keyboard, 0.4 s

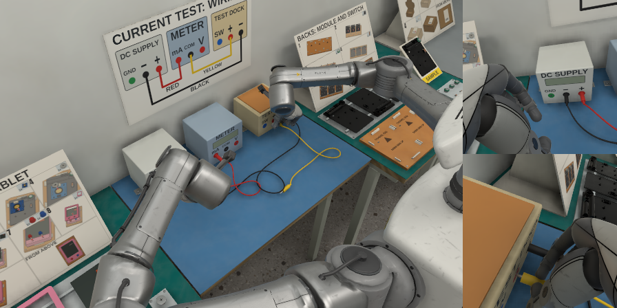R 147 913 1047, -30 94 17, 78 13 61, 0, tips 18 40 122, 20 61 122, 7 49 67, -11 47 60. L -113 748 608, 18 93 33, 88 0 -48, 11, tips 17 -32 123, 18 -70 124, 7 -47 80, -11 -43 71. Base. Camera 951, -2 71 70, 100 3 0

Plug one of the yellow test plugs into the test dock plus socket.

R> a3 w5 thumb -1 -11 7 index -2 10 8 middle 0 0 -1 ring 0 1 -2 L> x1
